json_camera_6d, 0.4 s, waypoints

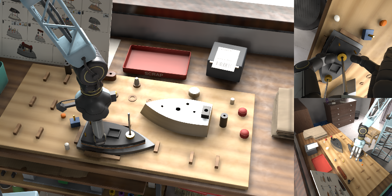R -151 95 1373, 0 66 75, -24 -73 64, 38, tips 0 -31 157, 30 124 158, 0 30 160, -30 124 157. Base. Camera 1088, -2 -71 -71
{"arm": {"position": [-0.151, 0.095, 1.373], "rotation": [-0.971, 0.181, -0.158, -0.240, -0.733, 0.637], "gripper": 0.038, "thumb": [0.000, -0.031, 0.157], "index": [0.030, 0.124, 0.158], "middle": [0.000, 0.030, 0.160], "ring": [-0.030, 0.124, 0.157]}, "base": [0.000, 0.000, 0.000]}

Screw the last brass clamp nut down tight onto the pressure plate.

{"arm": {"position": [-0.151, 0.096, 1.374], "rotation": [-0.970, 0.180, -0.160, -0.241, -0.737, 0.632], "gripper": 0.026, "thumb": [0.000, -0.027, 0.158], "index": [0.030, 0.125, 0.156], "middle": [0.000, 0.022, 0.160], "ring": [-0.030, 0.124, 0.157]}, "base": [0.000, 0.000, 0.000]}
